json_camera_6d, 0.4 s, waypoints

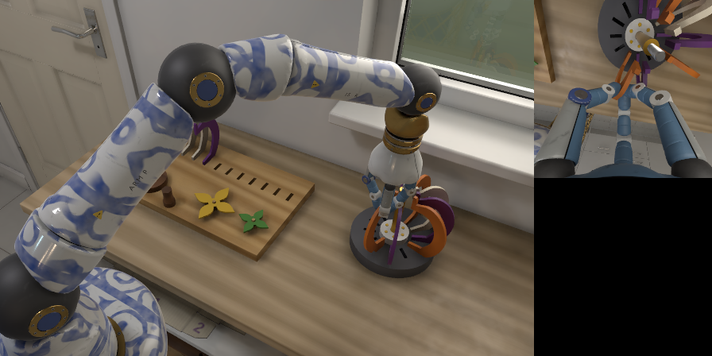R 214 53 896, -2 73 69, 66 52 -54, 1, tips 0 -11 146, 5 5 145, -5 5 144. Base. Camera 816, -2 -73 -68
{"arm": {"position": [0.214, 0.053, 0.896], "rotation": [0.753, -0.441, 0.488, 0.657, 0.525, -0.541], "gripper": 0.001, "thumb": [0.000, -0.011, 0.146], "index": [0.005, 0.005, 0.145], "middle": [-0.005, 0.005, 0.144]}, "base": [0.000, 0.000, 0.000]}

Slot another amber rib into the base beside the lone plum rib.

{"arm": {"position": [0.214, 0.061, 0.902], "rotation": [0.753, -0.448, 0.481, 0.657, 0.529, -0.537], "gripper": 0.016, "thumb": [0.000, 0.009, 0.134], "index": [-0.018, -0.010, 0.127], "middle": [0.016, -0.009, 0.128]}, "base": [0.000, 0.000, 0.000]}
